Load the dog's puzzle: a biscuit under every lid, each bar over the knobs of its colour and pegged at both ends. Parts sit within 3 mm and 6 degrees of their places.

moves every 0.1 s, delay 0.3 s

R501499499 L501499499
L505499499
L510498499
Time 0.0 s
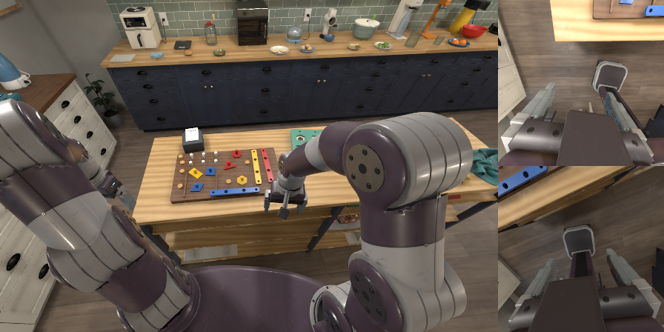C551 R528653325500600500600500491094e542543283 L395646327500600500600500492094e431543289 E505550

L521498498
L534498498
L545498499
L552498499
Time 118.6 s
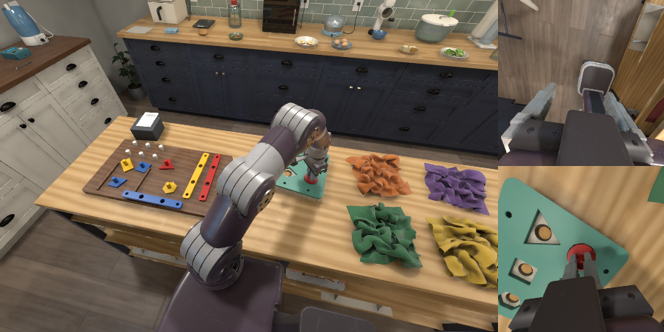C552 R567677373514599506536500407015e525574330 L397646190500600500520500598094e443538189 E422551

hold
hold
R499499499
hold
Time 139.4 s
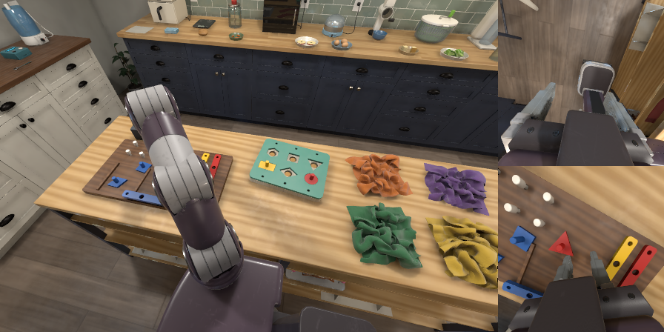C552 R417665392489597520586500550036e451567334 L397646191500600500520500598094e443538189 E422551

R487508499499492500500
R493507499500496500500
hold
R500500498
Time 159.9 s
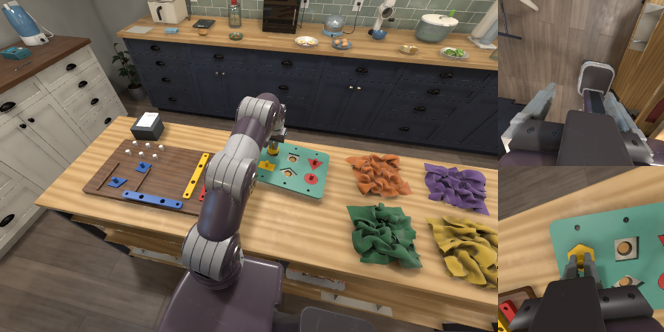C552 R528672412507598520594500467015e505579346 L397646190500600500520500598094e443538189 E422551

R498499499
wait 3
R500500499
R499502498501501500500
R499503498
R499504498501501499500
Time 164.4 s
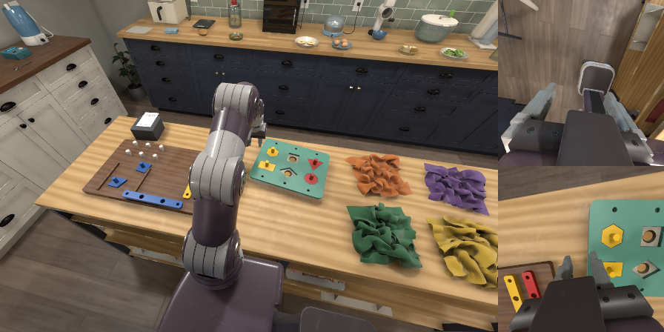C552 R501663408503597524599500488036e490565339 L397646190500600500520500598094e443538189 E422551

R445500491500487501500
R444499491500486501500
R444499491500486501500
R444499491501486501500
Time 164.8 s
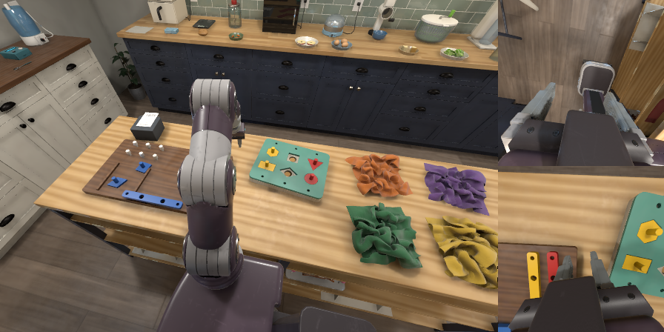C552 R478663405499597524600499507036e479563337 L397646190500600500520500598094e443538189 E422551

R444500491501487501500
R445499491501487501500
R445499491500486501500
R444499491500486501500
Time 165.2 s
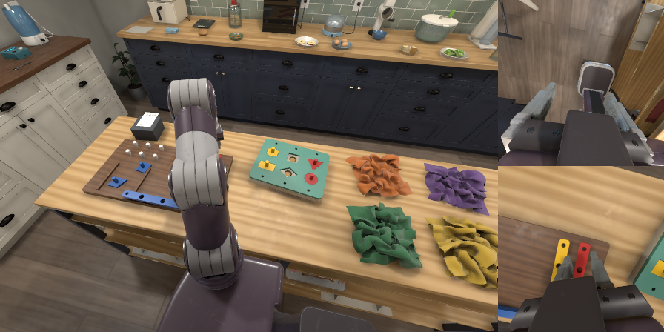C552 R455663401494597524597499526036e469562335 L397646191500600500520500598094e443538189 E422551

R445500491501487501500
R444499491501486501500
R445499491501486501500
R444500490500486501500
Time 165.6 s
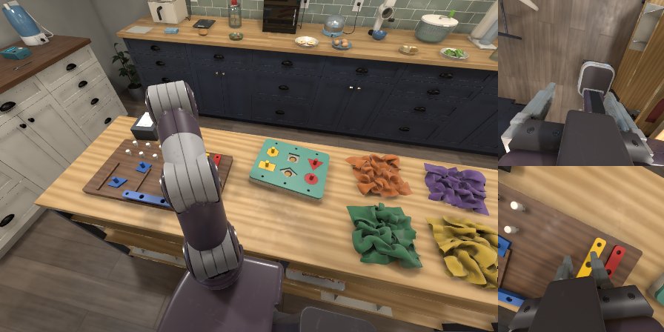C552 R433663398489597523590500544036e458564334 L397646191500600500520500598094e443538189 E422551

R444501491500487501500
R445502491500487501500
R446503491501487501500
R448505490501487501500
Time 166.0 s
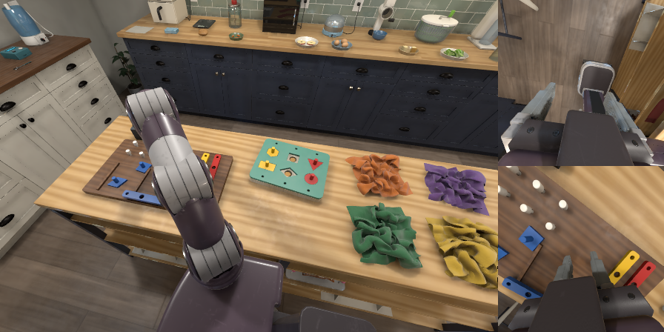C552 R410663394485597521580499560036e448569334 L397646191500600500520500598094e444538189 E422551

R456508492501489502500
R465510493500491502500
R479510496500494501500
R489508498
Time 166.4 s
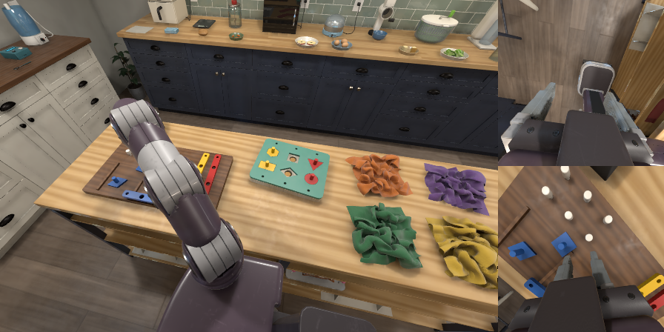C552 R388665390481596519567499574036e437577333 L397646191500600500520500598094e444538189 E422551

hold
hold
R500499499
hold
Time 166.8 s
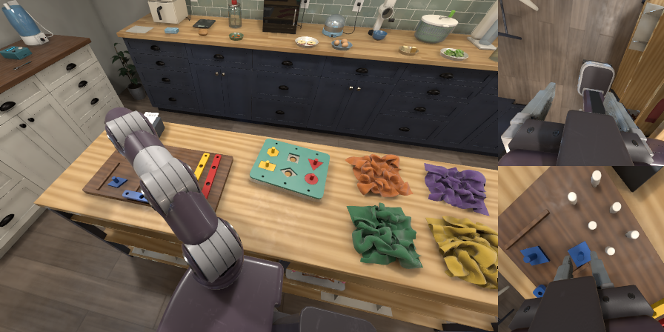C552 R380669389479596517562500578036e434582334 L397646190500600500520500598094e444538189 E422551

hold
R501498499
hold
hold
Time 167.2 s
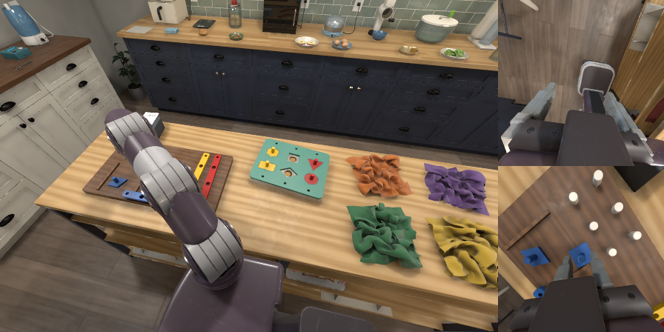C552 R380669389479596517562500578036e434582334 L397646191500600500520500598094e444538189 E422551

hold
hold
hold
R501499499
R502499499
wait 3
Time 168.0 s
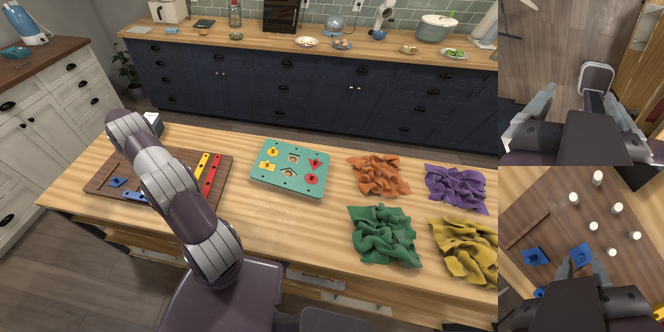C552 R380669389479596517562500578036e434582334 L397646191500600500520500598094e444538189 E422551

R501503498
R501509498500499500500
R501516498
R501519498
R501516498
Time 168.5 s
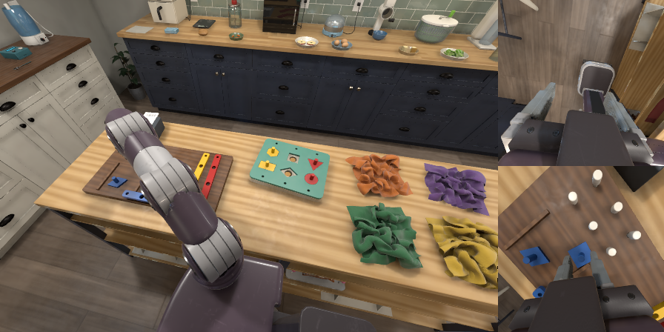C552 R380671389478596517562500578036e434583334 L397646191500600500520500598094e444538189 E422551

R500510499
hold
R501500499
hold
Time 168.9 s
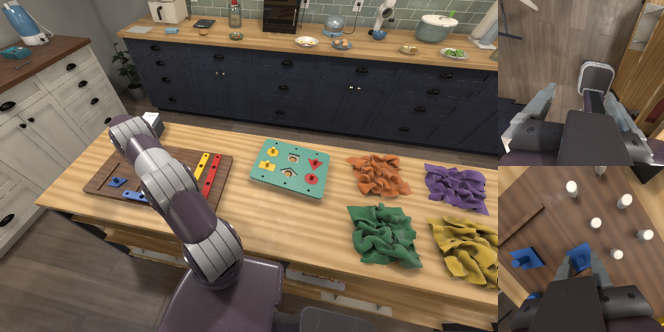C552 R380678389478596517562500579036e433587335 L397646190500600500520500598094e444538189 E422551

hold
R501499499500500500472
hold
hold
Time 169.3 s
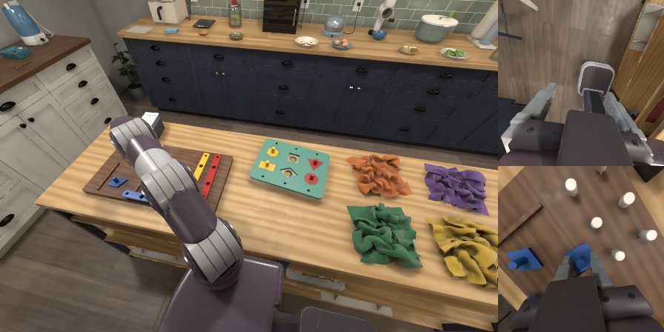C552 R380678389478596517562500579036e433587335 L397646191500600500520500598094e444538189 E422551

hold
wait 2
R501493499
R502485499
R508473499501502500500
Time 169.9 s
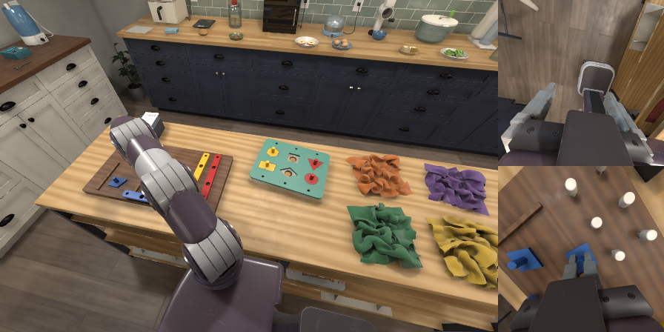C552 R380679389478596517562500579015e433587335 L397646191500600500520500598094e444538189 E422551

R517465500500504500500
R531464502500508500500
R543470503500511500500
R552477504500514500500
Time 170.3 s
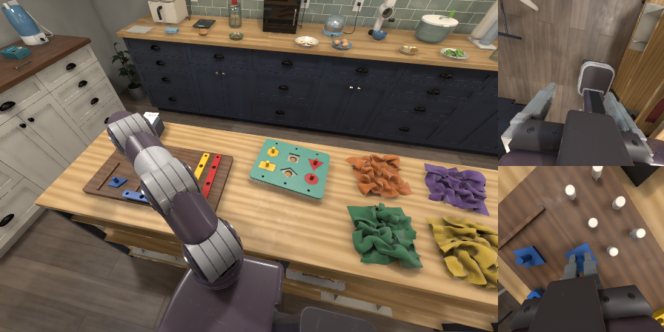C552 R383669389479596518564500577015e436580334 L397646190500600500520500598094e444538189 E422551

R555485504499515500500
R558490504499515499500
R558493504500515499500
R558496504500515499500
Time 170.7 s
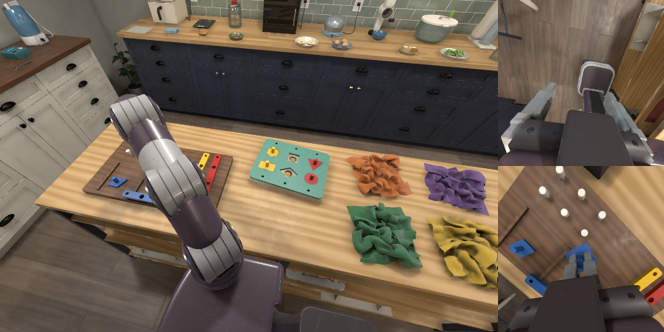C552 R403660391481596522577500564015e447567331 L397646191500600500520500598094e444538189 E422551

R559498504500516500500
R558499504500515499500
R558499504500515499500
R558498504500516499500
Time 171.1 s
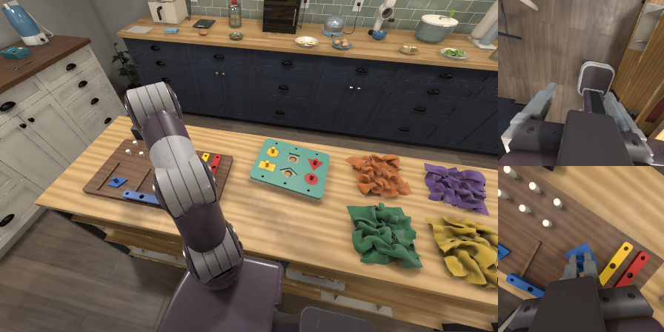C552 R426659393486596525589501546015e458561330 L397646191500600500520500598094e444538189 E422551

R559498504500516499500
R559499503500515499500
R558499503500515500500
R559499504500516500500
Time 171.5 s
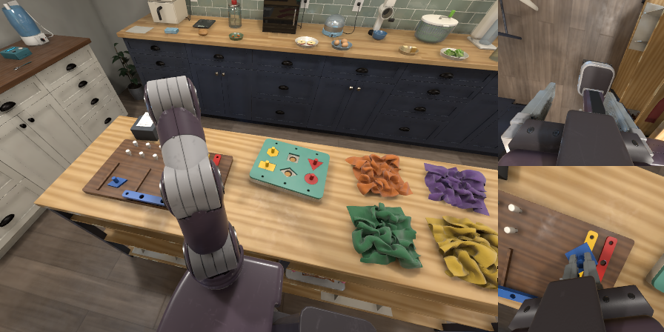C552 R449658395492596527597500526015e468558330 L397646191500600500520500598094e443538189 E422551

R559499504500516499500
R559499503500515499500
R558499503500515499500
R558499503501516499500
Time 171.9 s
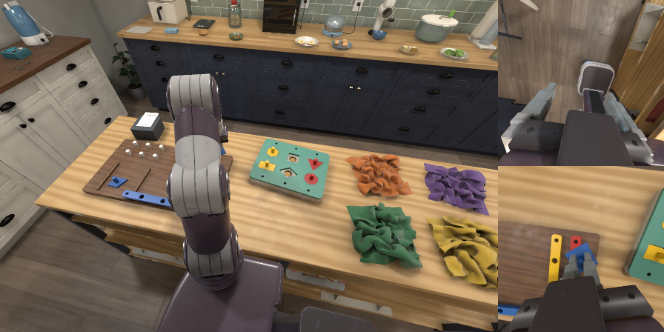C552 R473659397498596528600501505015e478557330 L397646191500600500520500598094e443538189 E422551

R559499503501516499500
R558498503500515499500
R558499503500515499500
R559500503500516499500
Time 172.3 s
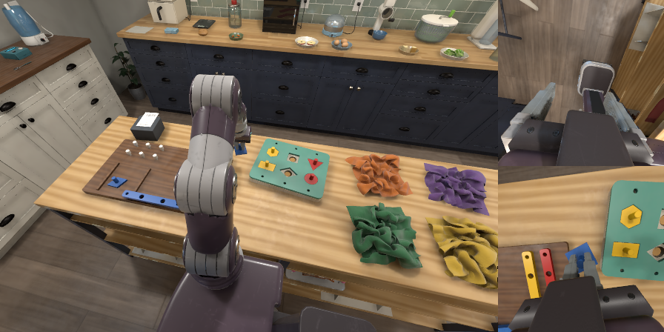C552 R497659399504596528599501483015e488558331 L397646191500600500520500598094e443538189 E422551

R558501503500516499500
R558503503500516499500
R558506503501515499500
R556510503501514499500
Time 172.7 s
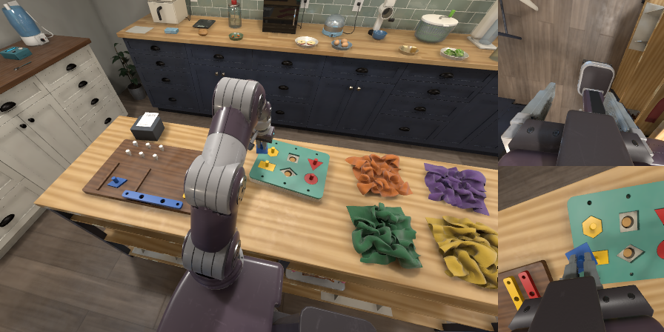C552 R520659401510596525593500463015e498561333 L397646191500600500520500598094e443538189 E422551

R553514502501514499500
R543520502500512499500
R531523501500509499500
R517520500
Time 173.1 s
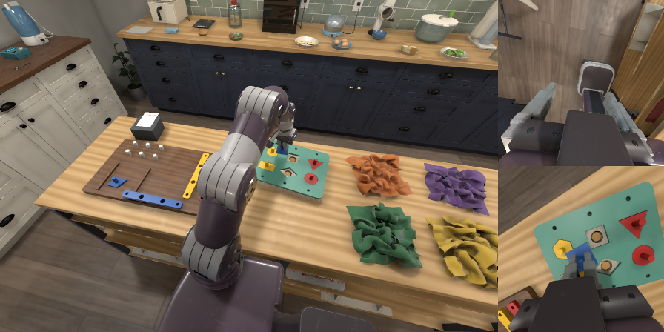C552 R543663402515596523583500444015e509570337 L397646190500600500520500598094e443538189 E422551

R507514500501502499500
R501506499
hold
R500499499
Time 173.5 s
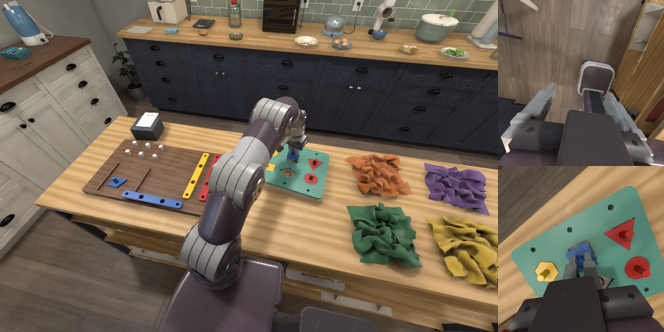C552 R551672403518596522578500438015e514577340 L396646190500600500520500598094e443538188 E422551

hold
hold
hold
R498499499
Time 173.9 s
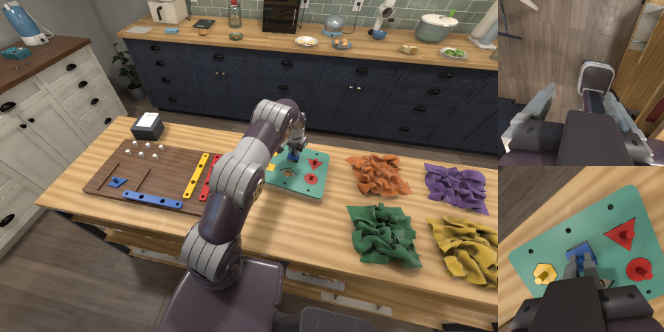C552 R551672403518596522578500438015e514578340 L397646190500600500520500598094e443538189 E422551

hold
hold
hold
hold
hold
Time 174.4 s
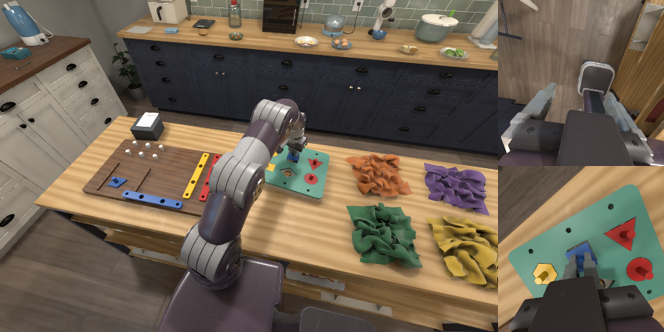C552 R551672403518596522578500438015e514578340 L397646190500600500520500598094e443538189 E422551

hold
R500499500
R500501500500500501500
R501503500
R501503499
R500503499
R499503499
R499503499
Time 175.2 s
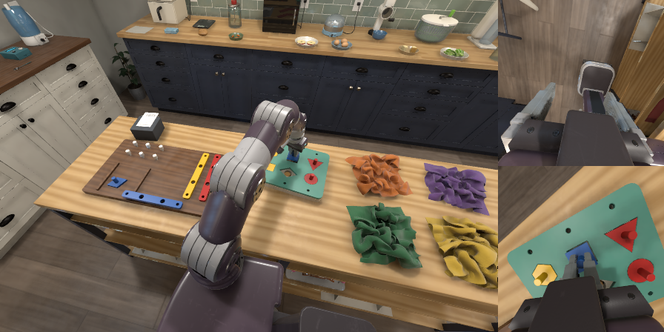C552 R552674403517596522578500438015e515579340 L397646190500600500520500598094e443538189 E422551

R500504499500500501500
R500504499
R500504499
R499503499
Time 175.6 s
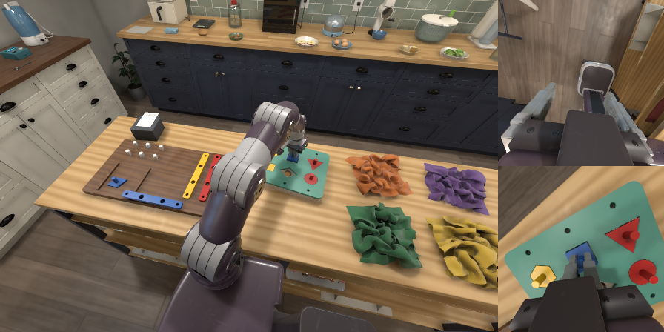C552 R552676403516596522578501437015e515580341 L397646190500600500520500598094e443538189 E422551

R499503499
R499503499
hold
hold
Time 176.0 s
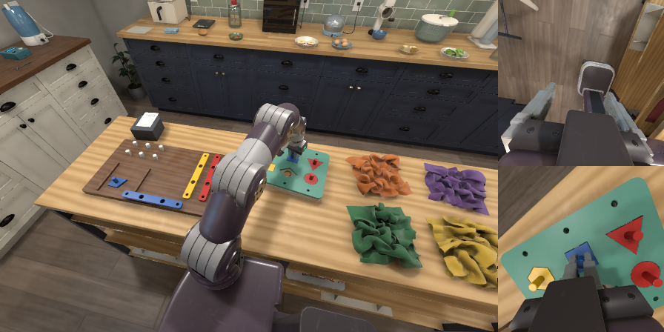C552 R552678403516596522578501437015e516582341 L397646190500600500520500598094e443538189 E422551

hold
R499501499500500500521
hold
hold
hold
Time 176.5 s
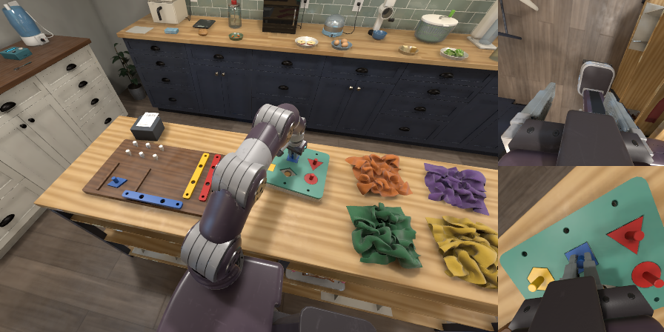C552 R552678403516596521578501437022e516582342 L397646191500600500520500598094e443538189 E422551

R500495499
R500490499
R495482499500499500500
R486473497500497500500
